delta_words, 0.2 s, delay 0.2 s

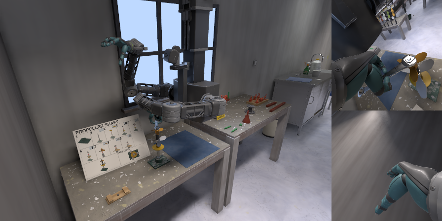R -259 65 925, -31 57 -76, -33 -81 -48, 96, tips 15 -12 123, 21 106 124, 4 106 125, -13 107 122. L -84 580 1178, 1 100 1, -100 1 -8, 4, tips 17 -32 107, 18 -59 109, 6 -43 68, -10 -41 61. Base. Camera 851, -1 37 93, 100 3 0

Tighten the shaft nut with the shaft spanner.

R right 0 L left 2 away 10 tipaway 0 close 4t500495497i501506497m500500500r500500500 B500500500
